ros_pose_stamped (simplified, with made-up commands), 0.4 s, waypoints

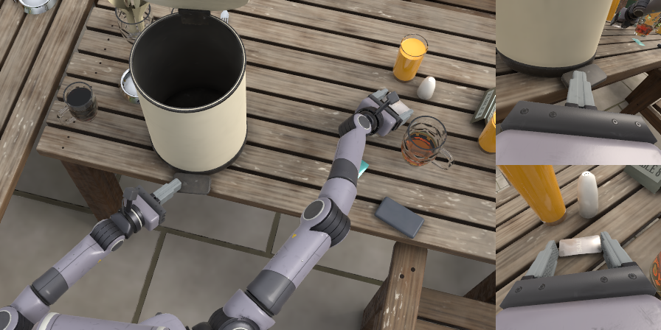R 366 -912 18, 21 -83 -52, -97 -25 0, 75. L 450 -316 32, 24 -94 -24, -97 -25 -1, 0. Camera -188 -157 1604, 35 -20 -92, -51 -86 -1
right_pose: {position: {x: 0.3664, y: -0.9121, z: 0.0183}, orientation: {x: 0.689, y: -0.536, z: 0.386, w: 0.299}}
right_gripper: {position: 0.0747}
left_pose: {position: {x: 0.4504, y: -0.3162, z: 0.0315}, orientation: {x: 0.620, y: -0.486, z: 0.490, w: 0.374}}
left_gripper: {position: 0.0000}

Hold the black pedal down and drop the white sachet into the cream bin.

right_pose: {position: {x: 0.3672, y: -0.9021, z: 0.0433}, orientation: {x: 0.690, y: -0.535, z: 0.386, w: 0.297}}
right_gripper: {position: 0.0727}
left_pose: {position: {x: 0.4516, y: -0.3158, z: 0.0250}, orientation: {x: 0.626, y: -0.489, z: 0.483, w: 0.368}}
